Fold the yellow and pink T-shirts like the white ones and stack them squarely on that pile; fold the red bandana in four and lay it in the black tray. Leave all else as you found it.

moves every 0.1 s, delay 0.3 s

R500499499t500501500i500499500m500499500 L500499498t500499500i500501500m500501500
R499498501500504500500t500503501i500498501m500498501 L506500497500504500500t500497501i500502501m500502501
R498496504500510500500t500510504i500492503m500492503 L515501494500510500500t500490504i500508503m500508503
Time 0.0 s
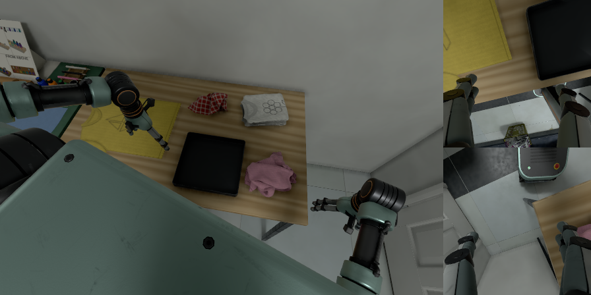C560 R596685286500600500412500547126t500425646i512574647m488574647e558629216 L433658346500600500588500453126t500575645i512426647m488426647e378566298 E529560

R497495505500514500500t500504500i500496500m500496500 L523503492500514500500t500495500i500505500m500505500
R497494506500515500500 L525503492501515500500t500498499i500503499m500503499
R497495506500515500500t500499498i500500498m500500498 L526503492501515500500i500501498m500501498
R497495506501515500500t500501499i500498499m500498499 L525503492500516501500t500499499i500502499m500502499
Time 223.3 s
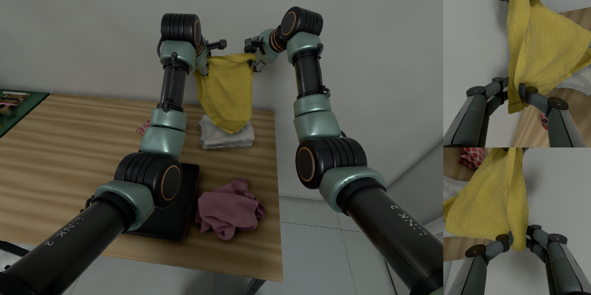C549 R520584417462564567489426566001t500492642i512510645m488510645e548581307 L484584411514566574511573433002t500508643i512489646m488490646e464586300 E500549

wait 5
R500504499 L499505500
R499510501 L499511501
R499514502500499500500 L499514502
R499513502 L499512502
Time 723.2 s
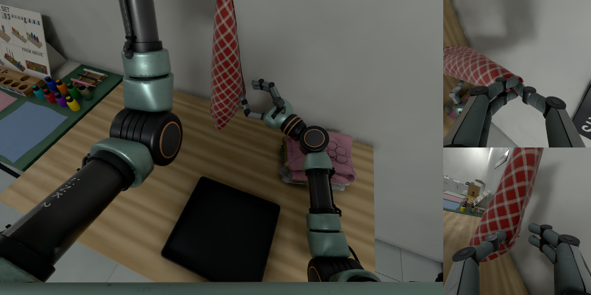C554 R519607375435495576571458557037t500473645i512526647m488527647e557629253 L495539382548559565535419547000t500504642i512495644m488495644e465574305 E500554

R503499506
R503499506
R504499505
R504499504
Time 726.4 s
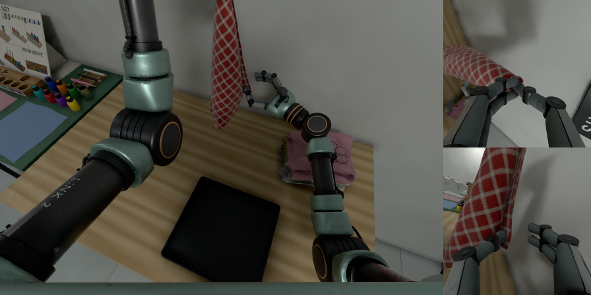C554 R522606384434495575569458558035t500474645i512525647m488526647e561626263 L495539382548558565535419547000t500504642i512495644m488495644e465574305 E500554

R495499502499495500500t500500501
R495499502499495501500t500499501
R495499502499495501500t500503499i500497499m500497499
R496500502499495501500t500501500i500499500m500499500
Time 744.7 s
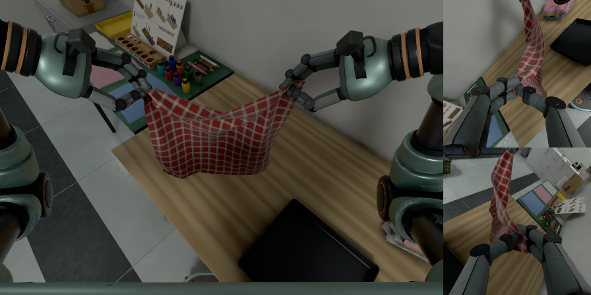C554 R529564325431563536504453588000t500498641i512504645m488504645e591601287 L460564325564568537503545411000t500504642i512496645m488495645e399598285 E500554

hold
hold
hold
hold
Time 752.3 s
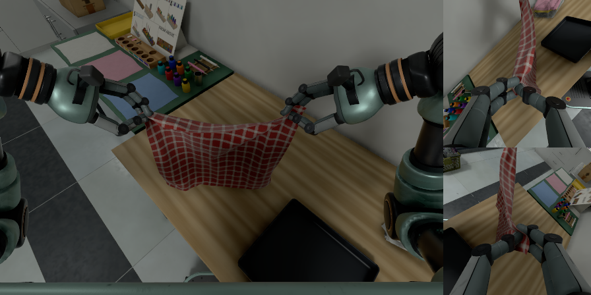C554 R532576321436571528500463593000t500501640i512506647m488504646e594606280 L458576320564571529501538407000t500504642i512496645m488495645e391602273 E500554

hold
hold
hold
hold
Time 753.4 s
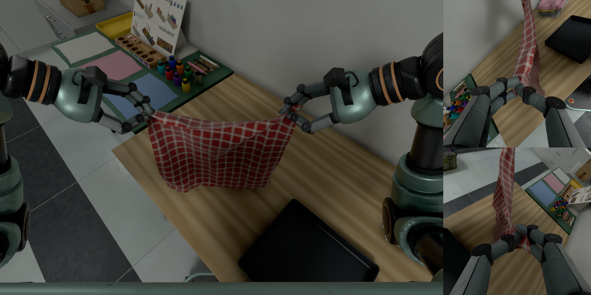C554 R532579325435570531503461592000t500501641i512506647m488504646e594608278 L458579324564569532504539408000t500504642i512496645m488495645e391603272 E500554

R501512518502504501500 L499510518502496499500
R500511518502504501500 L500510518502496499500
R500511518501504500500 L500510518502496500500
R500511518501503500500 L500510518502496501500
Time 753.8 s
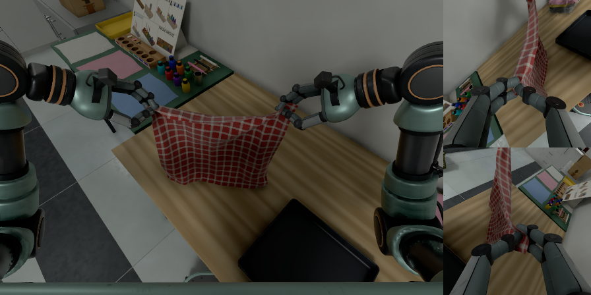C554 R533585333435567536509459591000t500500641i512506647m488504646e591612274 L458583332564567538510543410000t500504642i512496645m488495645e396608270 E500554

R500511518501503500500 L500510518501496501500
R500511518501503499500 L501511518501497501500
R500511518501503498500 L501511518501497501500
R500510518500503498500 L500511518500497502500
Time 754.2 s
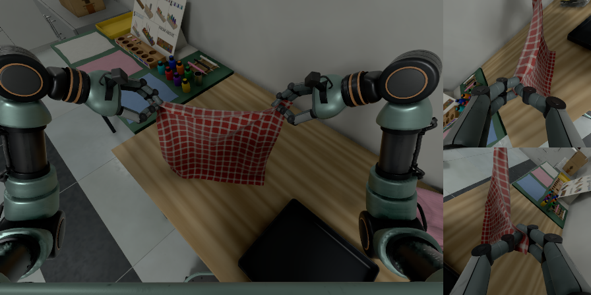C554 R533590340437566540513458590000t500500641i512506647m488504646e585616274 L458587340562566543514544411000t500504642i512496645m488495645e403612271 E500554

R500511518500503498500 L500510518500497502500
R500511518500502498500 L500510518500498503500
R500511518500502497500 L500511517500498503500
R500511518500502497500 L500512517500498503500
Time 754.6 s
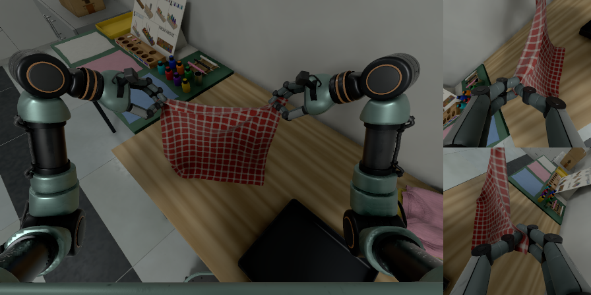C554 R533595349440568543516458589000t500500641i512506647m488504646e578617275 L458593349559567546517545412000t500504642i512496645m488495645e412615273 E500554

R500512517500501497500 L500512518499498503500
R500512517500501496500 L500511518499499504500
R500511518499501496500 L501511518499499504500
R500512518499501496500 L500512518499499504500
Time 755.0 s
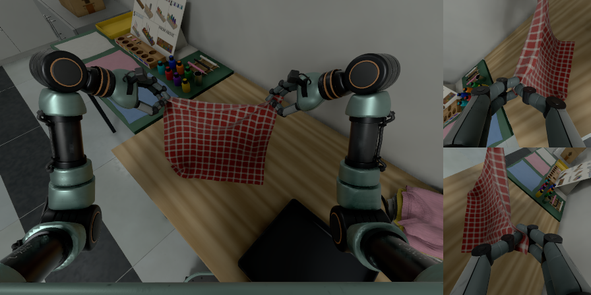C554 R532601357443570544516457589000t500500641i512506647m488504646e571617277 L458598357555570547518545412000t500504642i512496645m488495645e419616276 E500554

R500512517499500495500 L500513517499500504500
R499513517499500495500 L500513517498500505500
R499513517498500495500 L501512517498500505500
R500513517498499494500 L501512517498501505500
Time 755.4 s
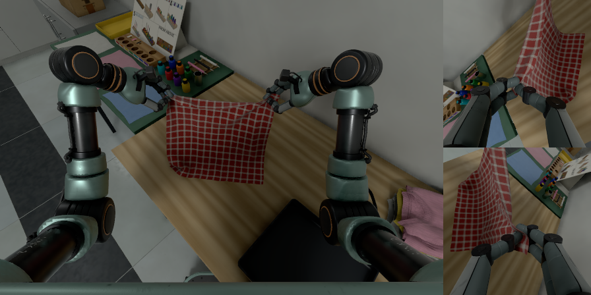C554 R532606365448574543515458589000t500500641i512506647m488504645e566616280 L457604365551573545516544412000t500504642i512496645m488495645e425615279 E500554

R500513516499499494500 L500514517498502506500
R500513516499498494500 L500514516498502506500
R500514516498498494500 L500513516498502506500
R500513516498498494500 L501514516498502506500
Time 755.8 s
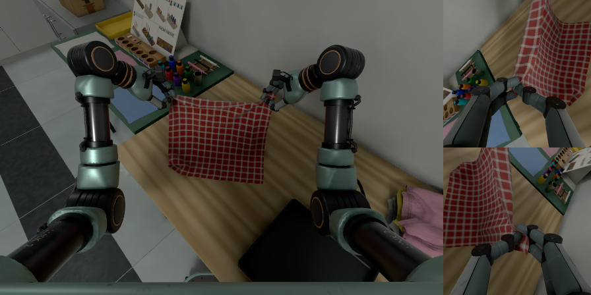C554 R532612373453579540510459591000t500500641i512506647m488504645e561613284 L458610373546578542511542410000t500504642i512496645m488495645e430612284 E500554

R500514516498497493500 L501514516498503506500
R500513514498497494500 L500514514498503506500
R499508508499498496500 L500508508499502504500
R500503502 L500502502
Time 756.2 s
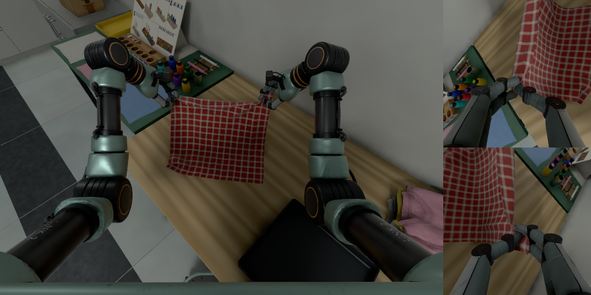C554 R532619380459584537504461592000t500501641i512506647m488504645e557610289 L458617380540583537505539408000t500504642i512496645m488495645e435609288 E500554

Lt500481489
hold
Lm500517492
hold
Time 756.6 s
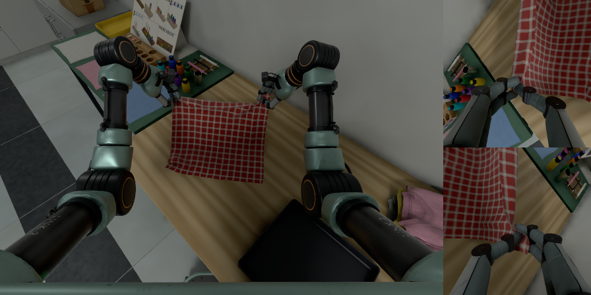C555 R532622383462586534499463593000t500501641i512506647m488504645e555607291 L458620383538586535500538407000t500504642i512496645m488495645e437606291 E500554

R501499500 Lt500480488
R501499500
hold
R500499499
hold
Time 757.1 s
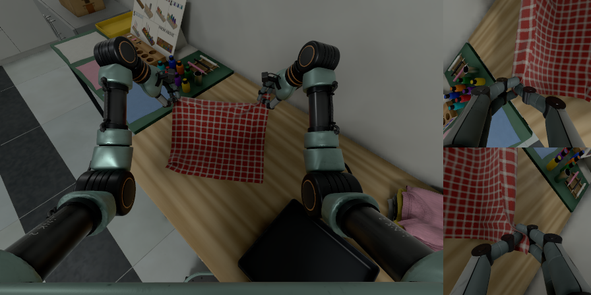C554 R532622383462586534499463593000t500501641i512506647m488504645e556607291 L457620383538586535500538407000t500504642i512496645m488495645e437606291 E500554

hold
R499499491502500500500 L499501496501500500500
R499499483503500501500 L498503492502500500500
R498500479503499501500 L498504489503500500500
R498500479503499501500 L498503489504500499500
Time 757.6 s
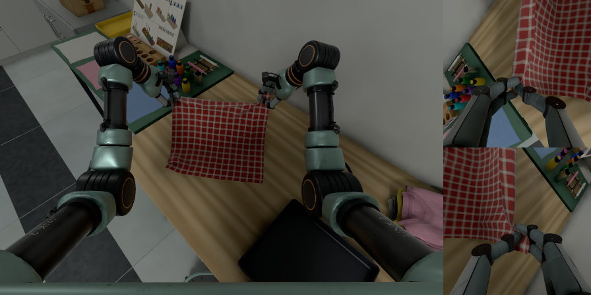C554 R532622383462586535499462593000t500501641i512506647m488504645e556607291 L457620383538586535501538407000t500504642i512496645m488495645e437606291 E500554

R498501479503499501500 L498504489504501499500
R498502479503499501500 L498505488503501500500
R498502480503499501500 L498505486503501500500
R498502480503500502500 L498504485503501500500
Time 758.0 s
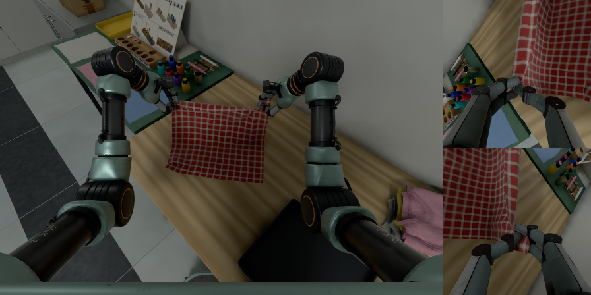C554 R532622376461584538499458591000t500501641i512506647m488504645e555613285 L456622379538584539501542409000t500504642i512496645m488495645e435610287 E500554

R498503480503500502500 L498504484503501500500
R498504480503500501500 L498503483503501500500
R498505481503500501500 L498505482504501499500
R497505481503500501500 L498505482504501499500
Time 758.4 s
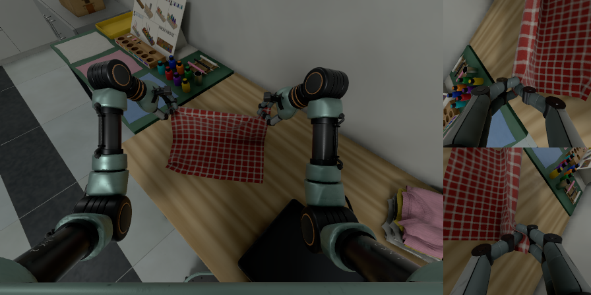C554 R531624367459581542500454589000t500501641i512506647m488504645e555619277 L456624374539582542499546411000t500504642i512496645m488495645e434615281 E500554

R497506481503500501500 L498506482503501500500
R498507481503500501500 L498506482503501500500
R498508482503500501500 L498508482503501500500
R498509482504500501500 L498509482503501500500
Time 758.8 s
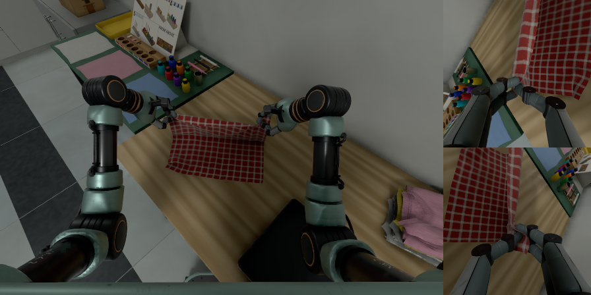C554 R530626361458579545500451587000t500501641i512506647m488504645e555624268 L455626368540580546499550414000t500504643i512496645m488495645e432620273 E500554

R498509482504500501500 L498509482503501500500
R498510483503501501500 L498510483504501500500
R498511484503501501500 L498511483503501500500m500517491
R498512484503501501500 L498511484503501500500
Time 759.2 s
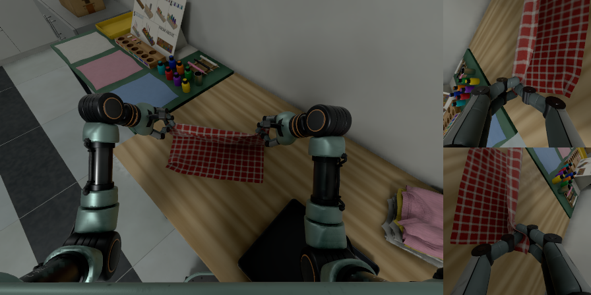C554 R529630353457575549502446584000t500501641i512506647m488504645e554628258 L454630360540577549497554416000t500504643i512496645m488495645e429625264 E500554

R499513484503501501500 L498512485503502500500
R499513485503501501500 L499513485503502500500
R498513486503501501500 L499514486503501500500
R498514487503501500500 L498514487504501500500
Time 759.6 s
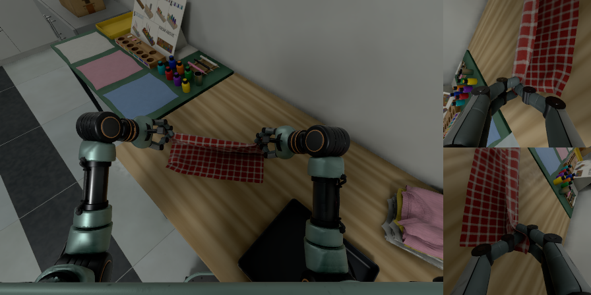C554 R528635346456573553504442582000t500501641i512506647m488504645e553630247 L453635354541575552496558419000t500504643i512496645m488495645e426628254 E500554

R499515487503501500500 L498515487504502500500
R499515488503501500500 L499515487503502500500
R499515488504501501500 L499516488503502500500
R499515489504502501500 L499515489503502500500
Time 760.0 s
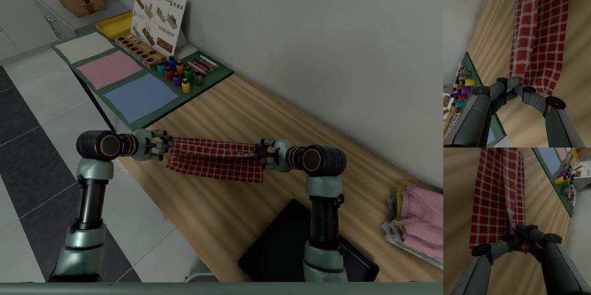C554 R528641341457570557505439579000t500501641i512506647m488504645e551631236 L453641348542572555494562422000t500504643i512496645m488495645e423629245 E500554

R499516489503502500500 L499516489503501500500
R499515490502501500500 L499515490503501500500
R499510493502501500500 L499510494
hold
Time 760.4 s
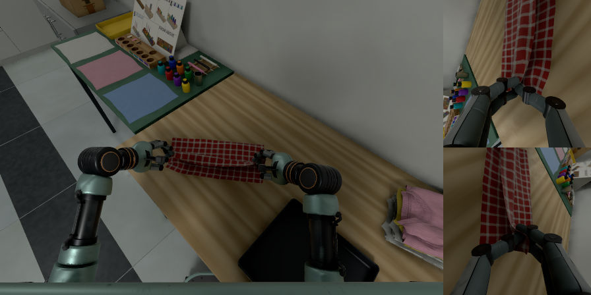C554 R527648337457567561508435576000t500500641i512506647m488504645e549631226 L452647344544570556492566425000t500504643i512496645m488495645e421630236 E500554

hold
hold
hold
hold
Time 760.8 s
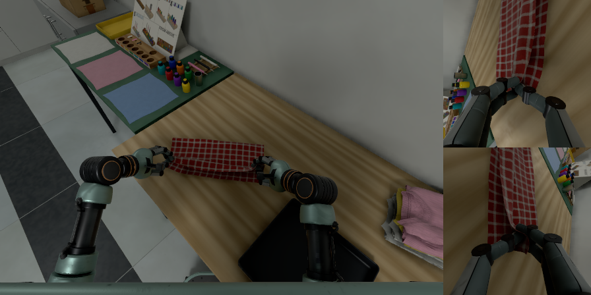C554 R527651335458566563508434574000t500500641i512506647m488504645e547630221 L452651342544569557492567426000t500504643i512496645m488495645e420630232 E500554

L501498498
hold
L501499499
hold
hold
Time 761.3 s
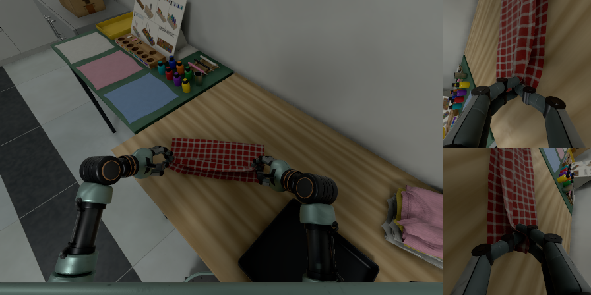C554 R527651335458566563508434575000t500500641i512506647m488504645e547630221 L452651342544569557492567426000t500504643i512496645m488495645e420630231 E500554

hold
R500503497 L500503497
R500507494 L500507496
R500510493 L500509495
R500509494 L500509496
R500510496 L500509498
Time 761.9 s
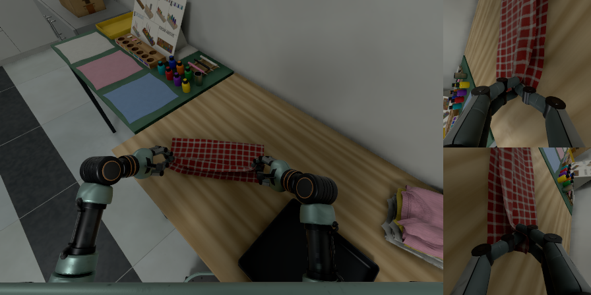C554 R527652335458566563508434574000t500500641i512506647m488504645e547630220 L452651342544569557492567426000t500504643i512496645m488495645e421630231 E500554

R500510497 L500510499
R500510498 L500510500
R500509498 L500509500
R500506499 L500505499
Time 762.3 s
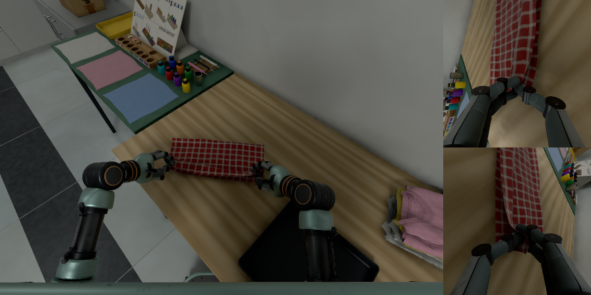C554 R527656333458566563508434574000t500500641i512506647m488504645e547629217 L452656341544569557492567426000t500504643i512496645m488495645e421630229 E500554

hold
hold
hold
hold
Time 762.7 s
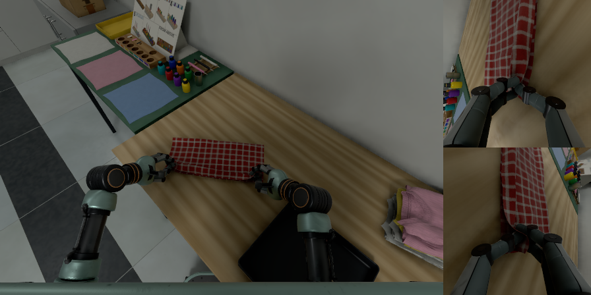C554 R526660332458566563508434575000t500500641i512506647m488504645e548629216 L452660341544569557492567426000t500504643i512496645m488495645e422630229 E500554

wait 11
Rt500516490i500480489 L500499500t500481489i500515492m500516492
R501498500t500508496i500487493m500490495 L501498501t500489494i500508495m500510495
R501497501t500494502i500499498m500502499 L501497501t500501500i500498500m500499500
R501497501t500488504i500504500m500507501 L501497501t500509503i500492502m500493502
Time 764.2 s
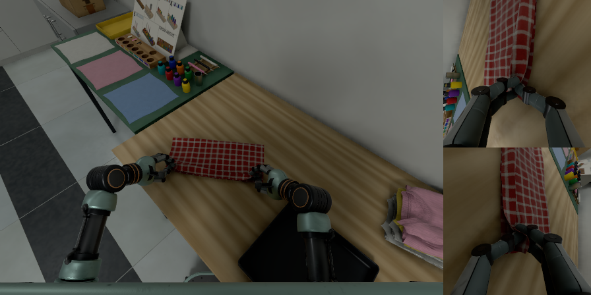C554 R527660332458566563508434575000t500500641i512506647m488504645e548629217 L452660341544569557492567426000t500504643i512496645m488495645e422630228 E500554

R500497501t500482505i500509500m500512501 L500497501t500512503i500490502m500491502
R500497501i500506500m500509502 L500497501t500511502m500491501
R500497501t500489502i500508500m500509501 L500497501t500507501i500493501m500493501
R501498501t500495500i500504500m500504500 L501497501t500503500i500496500m500496500
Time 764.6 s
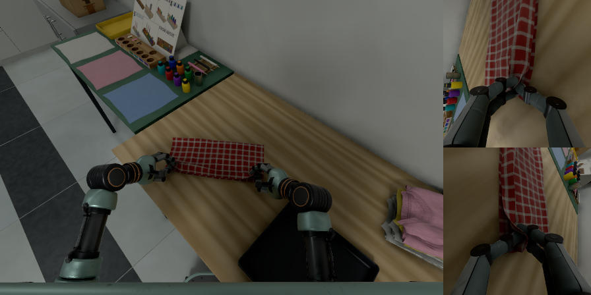C554 R527659333458566563508434575000t500498641i512508647m488506645e548629217 L452659341544569557492567426000t500507643i512493645m488492646e422630229 E500554

R501499501t500494500i500505500m500504500 L501498501t500504500i500496500m500497500
R500499501t500494500 L501498501m500497500
R500499499t500494501m500502500 L500498499
R500499497t500494501i500502500 L499499497t500502500i500499500
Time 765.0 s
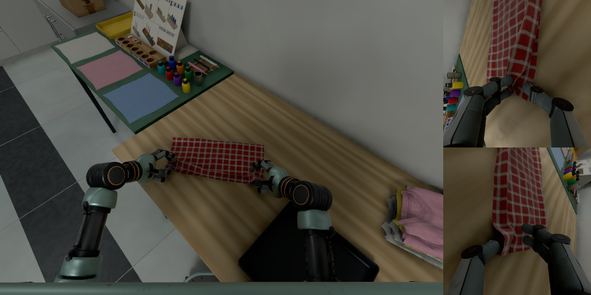C554 R527658334458565563508434574016t500483645i512516647m488517647e548630218 L452658342544569557492567426017t500518646i512484647m488483647e422630230 E500554

R501499493i500501500 L499499493t500501500
R501500490 L498499491
R501500489 L498499490
R500500488t500495502i500501500m500501500 L498499490i500499500
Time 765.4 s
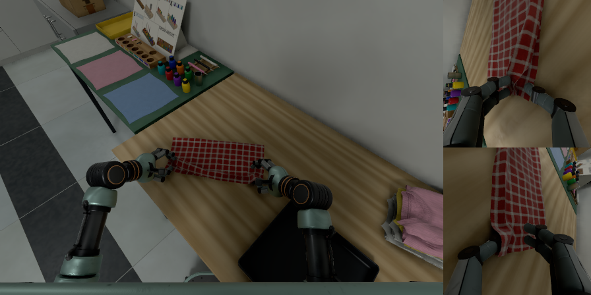C554 R527658334458565563508434574022t500480645i512519647m488519647e548630218 L452658342544569557492567426022t500520645i512481647m488481647e422630230 E500554

R500500489 L498499490
R500500489 L497498489
R501499488 L497498489
R501498488499499500500t500495501m500501500 L498496489t500501500i500499499m500499499
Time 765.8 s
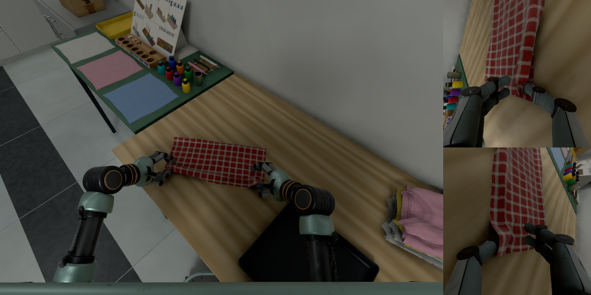C554 R527658330458565563508434574024t500479645i512520647m488519647e548629214 L451658339544569557492567426023t500521645i512481647m488480647e420629227 E500554

R501497488 L498496489
R500496489500500501500t500496501i500501500 L498495490t500502500i500499500m500498500
R500495489501500501500 L498494491t500501500
R500492491t500499500i500502500m500501500 L498492491t500501500i500498500
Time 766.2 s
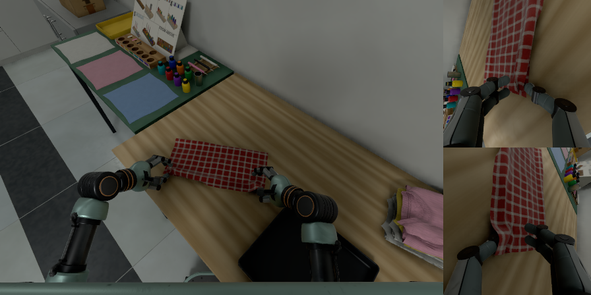C554 R527657326458566562508434575026t500477646i512520647m488520647e548627210 L450657334544569557492567426024t500521645i512480647m488480647e417628223 E500554

R501488492t500502499i500501500 L498488492t500501500i500499500m500499500
R501484493i500502500m500502500 L498485492t500502500i500498500m500498500
R501481493500499501500 L499481493
R500479494 L499479494
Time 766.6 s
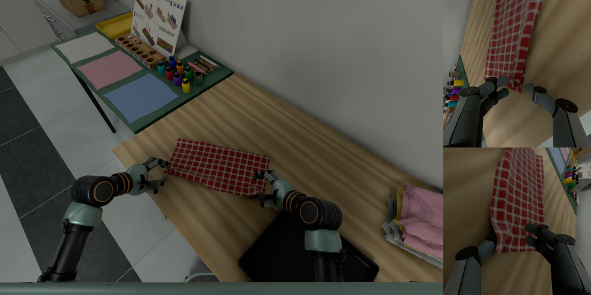C554 R527655322457565563508434575030t500474647i512521647m488521647e548626206 L449655331544569558492567426026t500522645i512479647m488479647e413626219 E500554

R500486495 L500485496
R500494498
hold
hold
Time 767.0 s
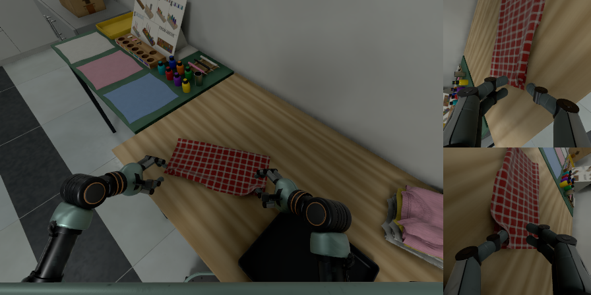C554 R527648319456565562508434574030t500476646i512523647m488523647e547625205 L448648328544569558492567426030t500524645i512477647m488477647e406623218 E500554

hold
hold
hold
L500500500
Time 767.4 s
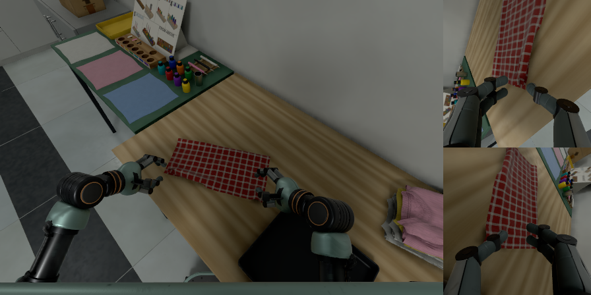C554 R527647319456565562508434575030t500476646i512523647m488523647e547625205 L448647328544569557492567426030t500524645i512477647m488477647e405623218 E500554

hold
L500499500
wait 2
R499499510494502502500 L502496506498501502500
R498498522488504504500 L503493513496502504500
